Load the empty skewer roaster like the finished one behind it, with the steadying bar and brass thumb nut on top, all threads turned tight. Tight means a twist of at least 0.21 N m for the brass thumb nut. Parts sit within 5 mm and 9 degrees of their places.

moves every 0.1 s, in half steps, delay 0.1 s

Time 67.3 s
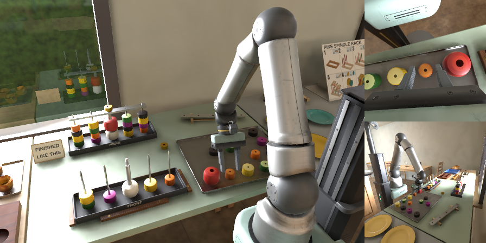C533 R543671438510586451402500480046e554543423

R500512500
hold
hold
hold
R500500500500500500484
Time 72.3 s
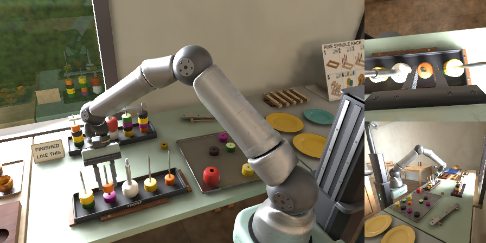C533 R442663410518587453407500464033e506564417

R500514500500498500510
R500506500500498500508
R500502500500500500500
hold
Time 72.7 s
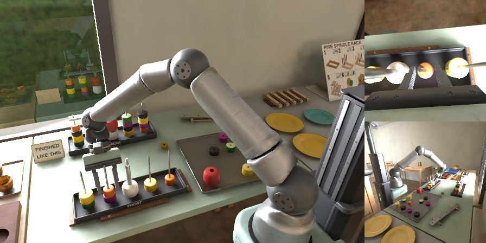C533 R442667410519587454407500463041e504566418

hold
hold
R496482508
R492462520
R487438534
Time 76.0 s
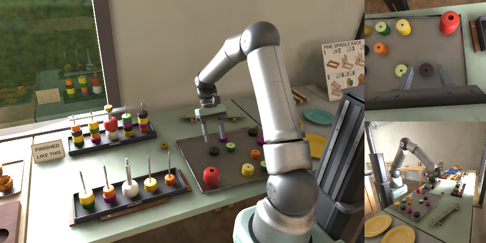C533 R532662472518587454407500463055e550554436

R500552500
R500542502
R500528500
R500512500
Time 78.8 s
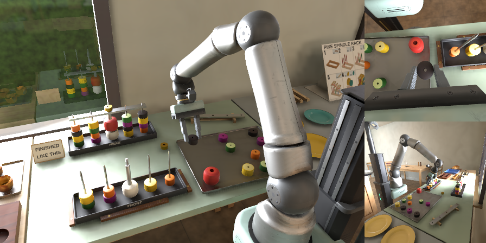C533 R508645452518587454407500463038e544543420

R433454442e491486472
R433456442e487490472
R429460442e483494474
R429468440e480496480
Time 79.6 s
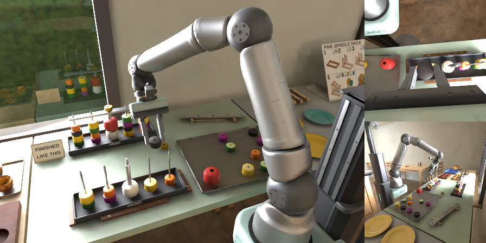C533 R477631426519587454407500463038e536540410

R490514490
hold
hold
hold
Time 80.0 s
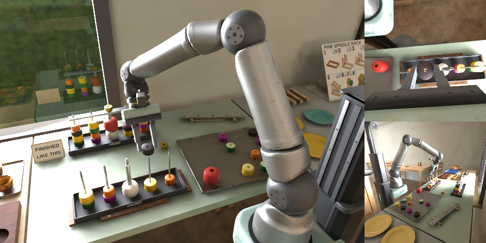C533 R474633422518587453407500463038e533541410

hold
hold
R500504500
R500510500
R500518500
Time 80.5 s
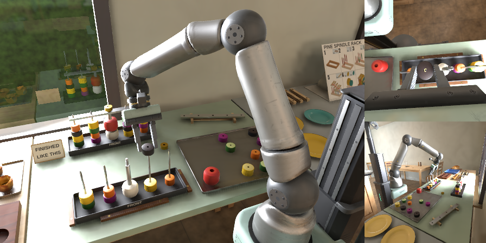C533 R474634422518587453407500463038e533541410

R500526500
R500534500
R500540502
R500558500
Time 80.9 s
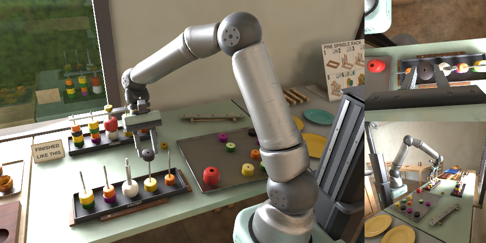C533 R474640422518587453407500463038e532543412

R500574500e481526528
R500580500e479530533
R500576500e477530531
R500560500
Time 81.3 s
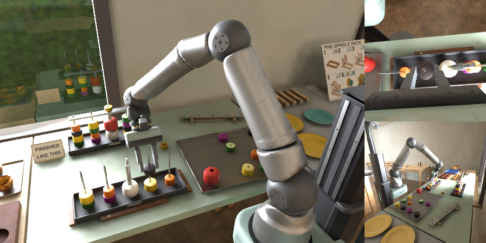C533 R474656423518586453407500463038e527548418

R500542500
R500526500
R500514500500500500511
R500506500
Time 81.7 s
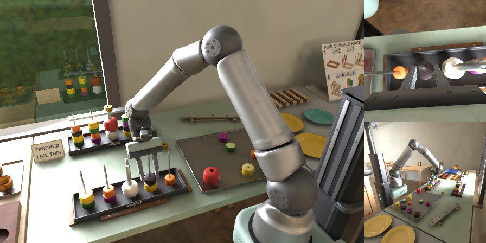C533 R474665423518586453407500463038e524553422

hold
hold
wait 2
R496484508
R492466520
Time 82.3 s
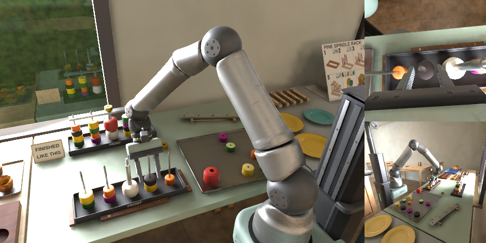C533 R474665423518586453407500463049e523553422

R497448536
R509440550
R536456563
R562480571
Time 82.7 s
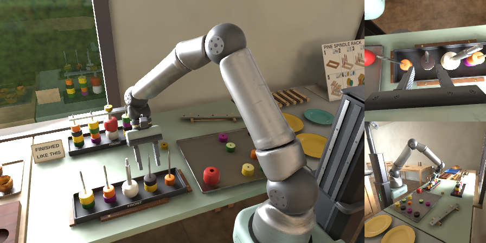C533 R474655430518587453407500463049e526551421

R574496572e539496521
R578502570e539500523
R578504570e535502521
R576504568500500500504e531504521
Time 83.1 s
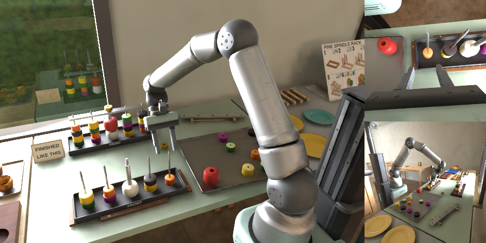C533 R489653446518587453407500463049e534550425

R576506568e531506523
R578508570e529510525
R578506568e529512527
R576506568e529514527
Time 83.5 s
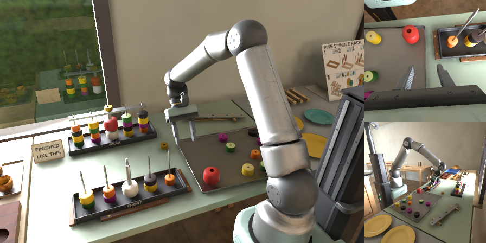C533 R506654461518586453407499464053e541551430

R578508570e527516529
R576508570e527520529
R576508568e527522531
R576510568e527526533
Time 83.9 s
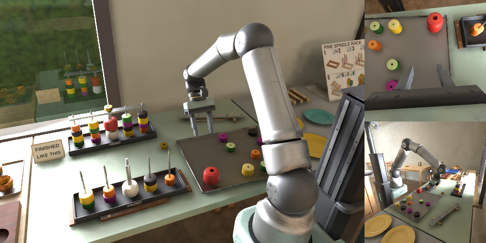C533 R523655476518587453407499464053e548555437

R574514568e527530533
R570516562e525534533
R551518545
R533518527
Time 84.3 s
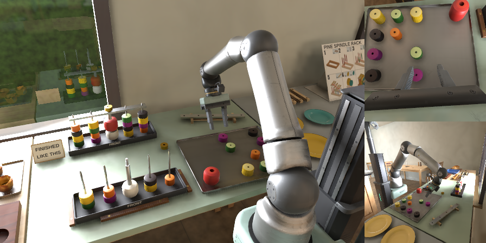C533 R539658491518586453407499464053e553562444

R514512514
hold
hold
hold
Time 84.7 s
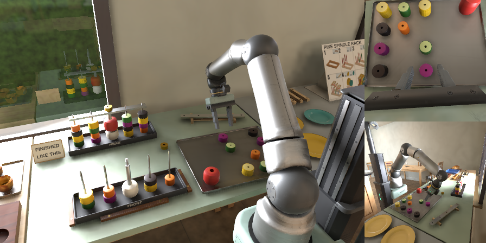C533 R544661495518586453407499463053e555565447

R500518500
R500538498
R500552498
R500552500
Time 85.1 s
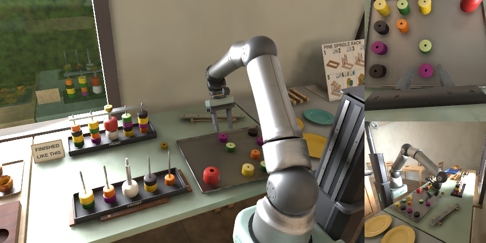C533 R544665495518586453407500463053e554566448

R500542502
R500528500
R500512500
hold
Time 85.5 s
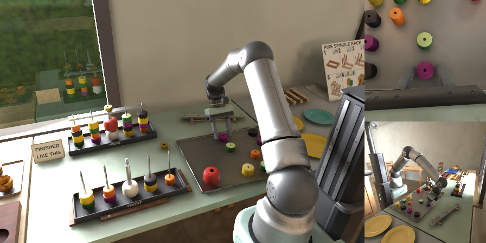C533 R544674495518586453407500463053e554571451

hold
R500500500500500500484
hold
hold
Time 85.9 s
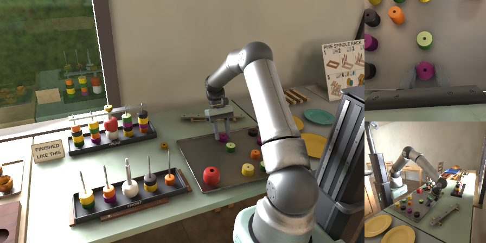C533 R544674495518586453407500463039e553571451

hold
R500498500
R500480500
R500460498
R492436488
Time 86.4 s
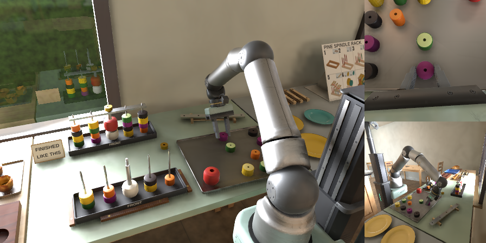C533 R544671495518586453407500463039e554570451

R477420475e501448460
R459426451e497442452
R446442433e489444446
R438452425e483450446
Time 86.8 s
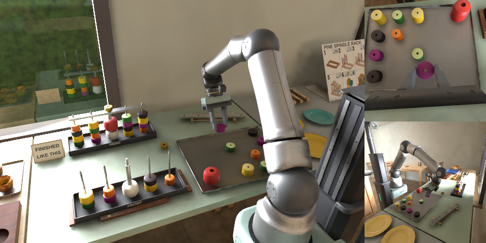C533 R537656487518587454407500463039e553560443

R436458424e483454446
R436460422e483458446
R436460422e485462446
R436460422e487466448
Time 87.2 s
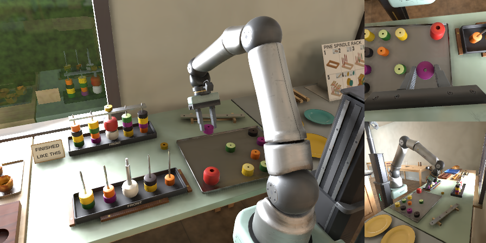C533 R523646470518587454407500463039e549549431

R436460424e489468450
R436460424500500500500e489472452
R436460422
R436462422
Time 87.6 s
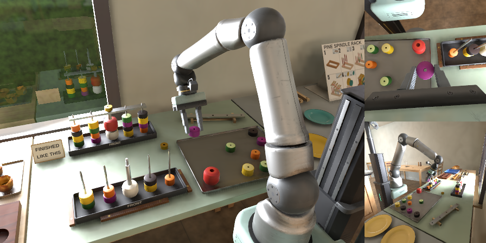C533 R509638452518587454407500463039e547542419

R436464422
R436472422
R438482425
R455502447
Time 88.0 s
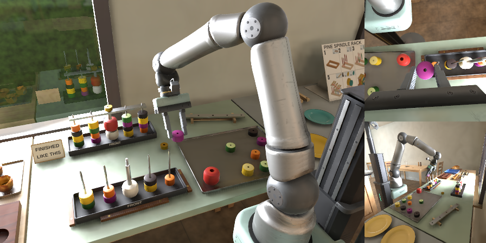C533 R495631435518587454407500463039e544538409

R473520469
R490518488
hold
hold
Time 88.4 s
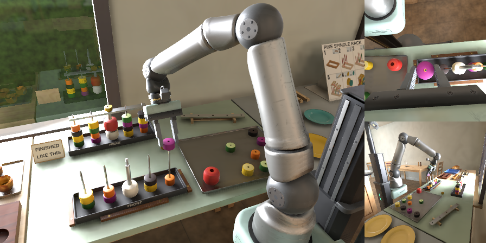C533 R490633429518587454407500463039e541538408

hold
R500500500
R500502500
R500506500
R500514500
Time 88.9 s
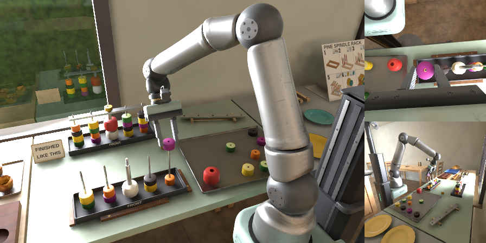C533 R490634429518587454407500463039e541538408

R500522500
R500530500
R500536500e494512520
R500550500
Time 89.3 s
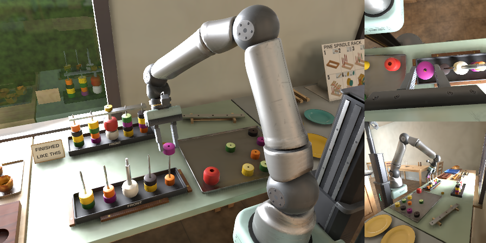C533 R490639429518587453407500463039e540539410

R502568500
R500580500
R500582500
R500572500
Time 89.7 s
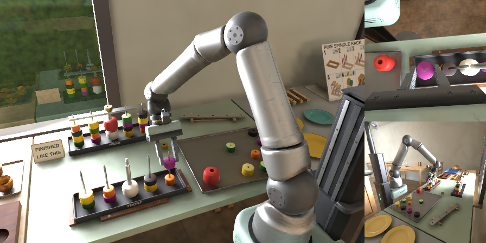C533 R490655429518587453407500463039e536544416

R500552500
R500532500
R500518500
R500510500500500500508
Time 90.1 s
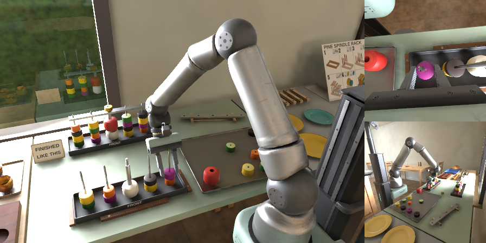C533 R490665429518587453407500463039e532549422

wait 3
R500500500
hold
hold
R496484508e508496502
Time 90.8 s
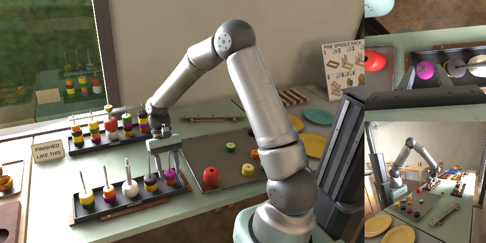C533 R490666429518587453407500463047e531549422

R492464520e512492498
R493440534e516488492
R497428542
R529438547
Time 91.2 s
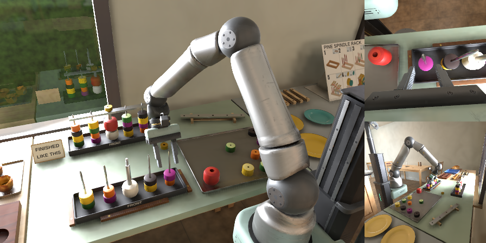C533 R488656434518587454407500463047e534548421

R567460546
R591482542
R599498536
R601504534
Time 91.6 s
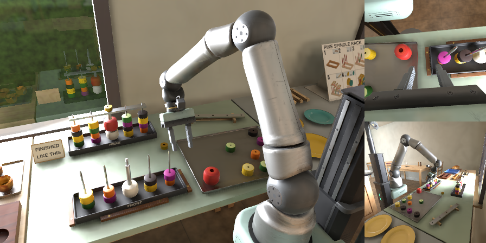C533 R503649444518587454407500463047e541543419

R601508534e542492503
R601510534e540494507
R599510534500500498508e534496507
R599508534e532498507
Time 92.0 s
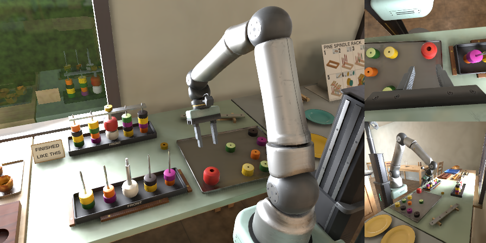C533 R526650451518587453407500464047e550541419

R599510534
R601510532
R599512532
R599512534
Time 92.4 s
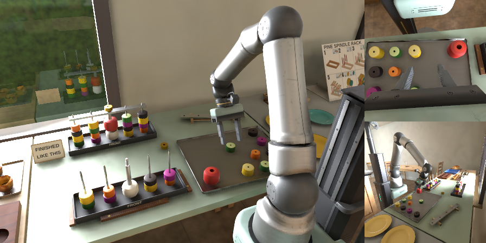C533 R548652458518586453407500464055e557541421

R599512534
R599512534e539512521
R599514534
R597518532
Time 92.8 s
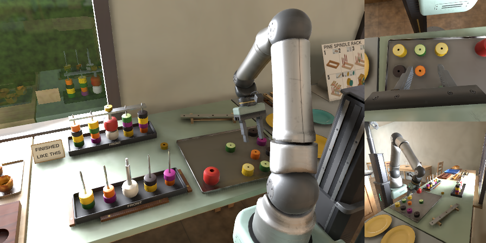C533 R570655466518586453407500464055e564544425

R589520530
R567520522
R542520515
R520512508
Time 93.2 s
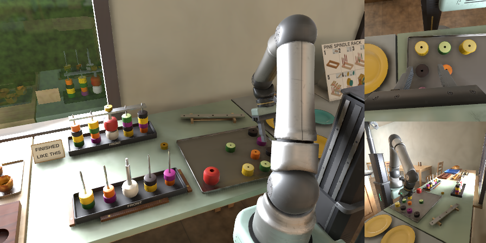C533 R587660472518586453407500464055e571548431

hold
hold
hold
hold
R500518500
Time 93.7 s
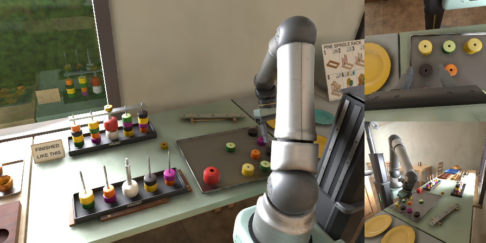C533 R589661472519587453407500463055e572549433

R502538500
R502552500
R500552500e509526526
R500542500
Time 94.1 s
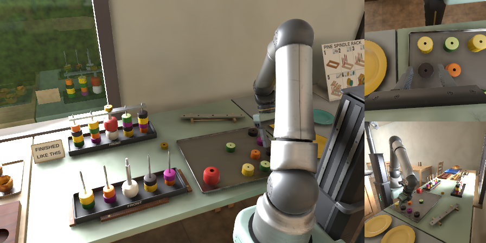C533 R589668472519586453407500463055e572552436

R500528500
hold
hold
R502500500500500500482
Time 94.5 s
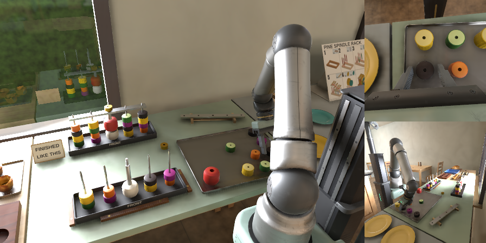C533 R589674472519586453407500463055e573556440

hold
R500500500
hold
hold
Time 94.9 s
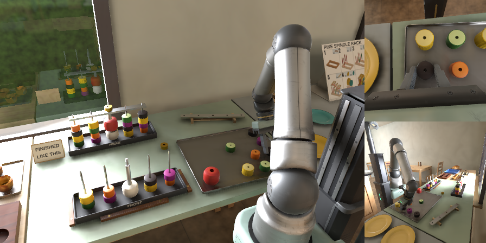C533 R589674472519586453407500463039e573556440

hold
hold
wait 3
R500482500
R498460500
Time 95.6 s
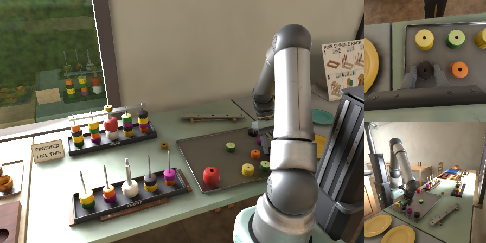C533 R589674472519586453407500463038e573556440

R486440494
R470428487
R443434475
R423448468
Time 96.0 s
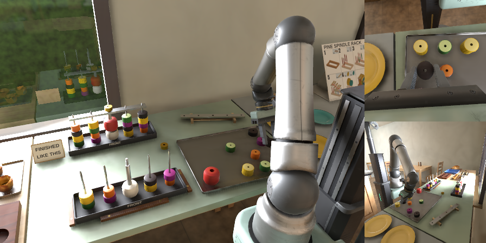C533 R584660470519587454407500463038e571549432

R413456464e475468455
R411460462
R411464462
R407466462
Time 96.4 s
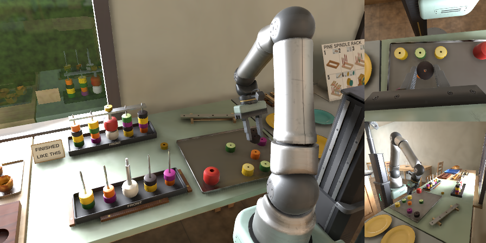C533 R565651462519587454407501463038e565542422

R409466462
R409466462500500502500
R409468460
R409470460
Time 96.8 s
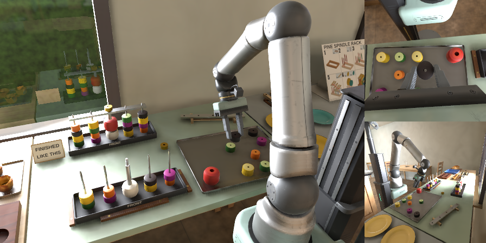C533 R545643454519587454407500463038e558538414

R409472462e484492482
R407474462e484494486
R407476460e480498488
R405478460
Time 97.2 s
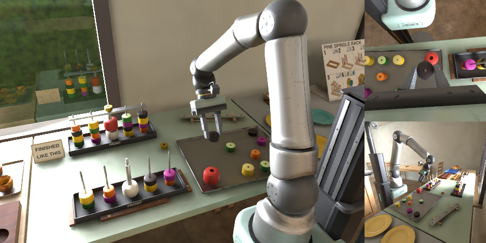C533 R524637445519587454407500463038e554535409

R405480460
R407482460
R405484460
R405486460
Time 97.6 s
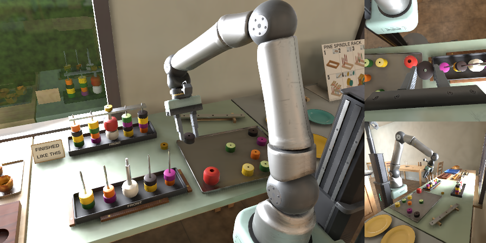C533 R503633436519587454407500463038e548536407

R405488460
R405490460e464516515
R405494460
R405496460
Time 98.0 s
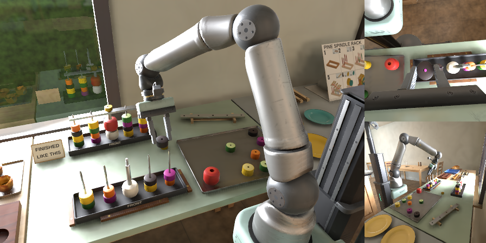C533 R482630427519587454407500463038e540539409

R403498458
R403500460
R405500460
R405502458
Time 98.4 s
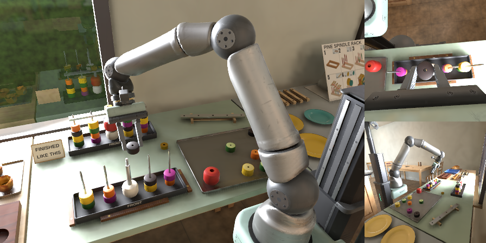C533 R460630418519587454407500463038e528544411

R405502460e438542507
R405504460e436548508
R407508460
R411510462
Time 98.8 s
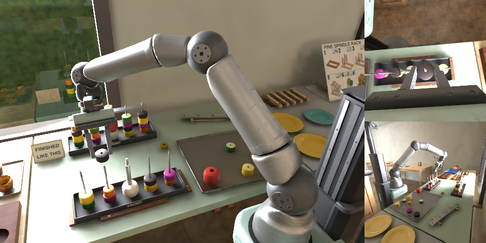C533 R439630409519587454407500463038e514554413

R433512472
R460514483
R482510492
hold
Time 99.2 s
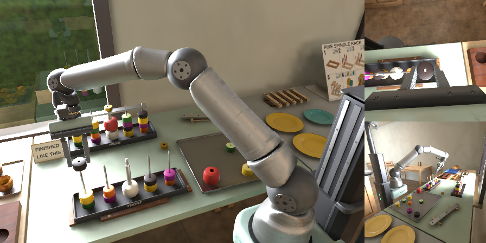C533 R427633404519587454407500463038e502563411

hold
hold
hold
R500504500
R500510500
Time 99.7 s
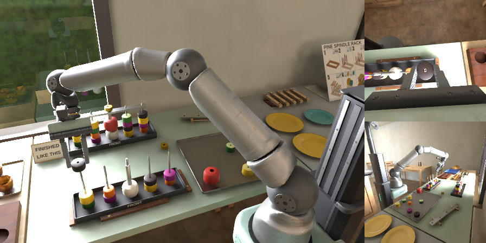C533 R426633404518587453407500463038e502564411

R500518500
R500526500
R500532500
R500538500
